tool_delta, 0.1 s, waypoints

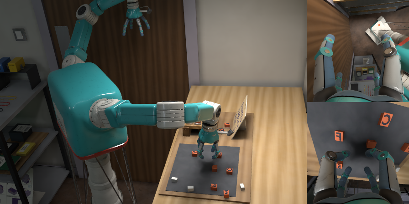R 123 1019 1293, -9 100 -1, -75 -7 -66, 51, tips 0 -32 123, 32 0 123, 0 32 123, -32 0 123. L -165 673 1961, 0 100 0, 44 0 -90, 126, tips 0 73 123, 73 0 123, 0 -73 123, -73 0 123. Base. Camera 1092, -5 50 87, 99 11 0

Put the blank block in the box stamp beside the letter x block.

R528515514501498515501t500500500i500500500m500499500r501500499 L500500501 B500500500
